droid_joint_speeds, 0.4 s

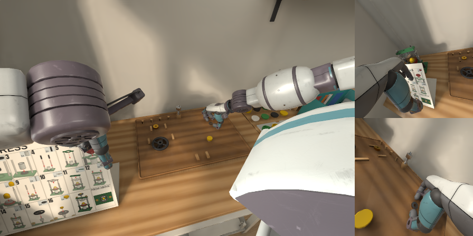R joints 92 107 -107 109 41 -18 56, 437 -705 9, 4 -1 -100, 96 -26 4, 19, tips 24 31 133, 25 86 136, 9 54 93. L joints 133 15 -98 130 67 -92 116, 500 -133 296, 0 0 -100, -100 1 0, 46, tips 21 -12 153, 21 -103 155, 8 -54 93. Torso joints 453. Base. Head -52 42. Camera 181 -66 638, 46 -59 -66, -79 -62 0

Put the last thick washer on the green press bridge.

[0.01, -0.01, -0.01, -0.01, -0.02, 0.00, 0.01, 0.89, 0.000, 0.013, 0.000, 0.003, -0.013, 0.000, 0.000, 0.000, 0.000, 0.00, 0.00, 0.00, 0.00, 0.00, 0.00, 0.00, 0.61, 0.000, 0.000, 0.000, 0.000, 0.000, 0.000, 0.000, 0.000, 0.000, 0.000, 0.000, 0.000, 0.000, 0.00, 0.00]
